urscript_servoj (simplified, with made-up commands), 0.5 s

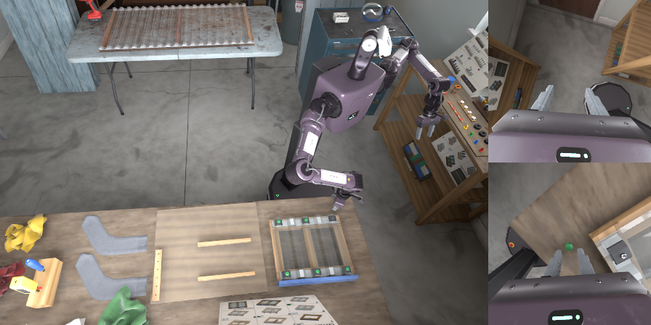R joints 73 57 -105 115 -67 -20 115, 354 -222 40, -1 0 -100, 50 -87 0, 30. L joints 90 111 -95 132 -64 -5 90, 355 387 204, 35 -12 -93, -34 -94 -1, 62. Torso joints 789. Base. Camera 636 -1026 1404, -47 34 -82, 57 82 2
right: servoj([1.2738, 0.9886, -1.8287, 2.0065, -1.1690, -0.3509, 2.0124])
right: rq_move(185)
left: servoj([1.5676, 1.9311, -1.6561, 2.3117, -1.1197, -0.0789, 1.5782])
left: rq_move(111)
set_torso([0.789])
set_base([0.000, 0.000, 0.0000])

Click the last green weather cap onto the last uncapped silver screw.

right: servoj([1.2662, 0.9756, -1.8415, 1.9868, -1.1490, -0.3558, 2.0034])
left: servoj([1.5669, 1.9299, -1.6574, 2.3105, -1.1183, -0.0800, 1.5777])
set_base([0.000, 0.000, -0.0001])
